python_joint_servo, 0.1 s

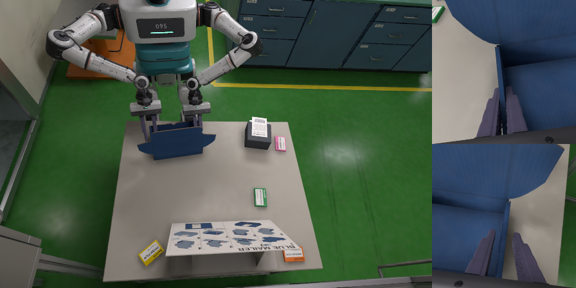R joints 107 27 -121 112 60 -61 95, 533 -104 881, 54 1 -84, 3 -100 0, 32. L joints 101 25 -129 116 -143 64 -65, 531 121 832, 66 2 -75, 2 -100 0, 8. Torso joints 333. Base. Camera 1166 -17 1885, -48 17 -86, 19 98 9
right.servo_j([1.875, 0.473, -2.117, 1.954, 1.049, -1.065, 1.659])
right.gripper.move(0.032)
left.servo_j([1.768, 0.441, -2.259, 2.017, -2.500, 1.120, -1.132])
left.gripper.move(0.008)
torso.move(0.333)
base.move(0.000, 0.000, 0.000)

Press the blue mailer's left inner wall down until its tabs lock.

right.servo_j([1.916, 0.413, -2.009, 1.747, 1.479, -1.108, 1.342])
right.gripper.move(0.029)
left.servo_j([1.758, 0.442, -2.263, 2.011, -2.513, 1.115, -1.126])
left.gripper.move(0.005)
